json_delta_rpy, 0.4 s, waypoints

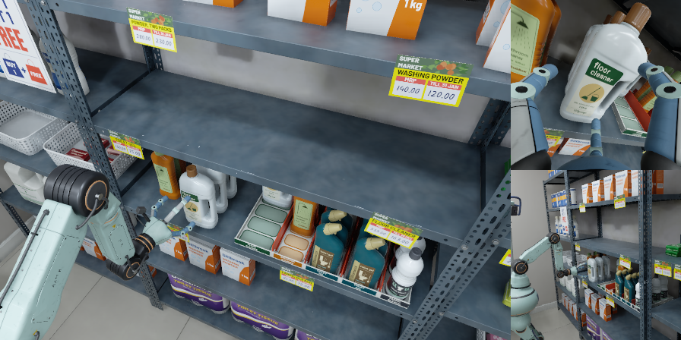R 588 4 137, 99 -13 1, -13 -99 -1, 130, tips 0 -69 147, 64 37 146, -65 38 146. Base. Camera -35 -557 1071, 66 30 -69, 42 -91 0

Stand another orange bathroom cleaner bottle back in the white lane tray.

{"arm": {"position": {"x": 31.3, "y": 147.1, "z": -2.6}, "rotation": {"roll": 0.9, "pitch": 0.5, "yaw": -1.2}, "thumb": {"thumb_x": 0.0, "thumb_y": -0.5, "thumb_z": -0.3}, "index": {"index_x": 0.6, "index_y": 0.4, "index_z": 0.2}, "middle": {"middle_x": 0.3, "middle_y": -0.3, "middle_z": 0.1}}, "base": {"forward": -0.1, "left": -0.1, "turn_left": 0.0}}
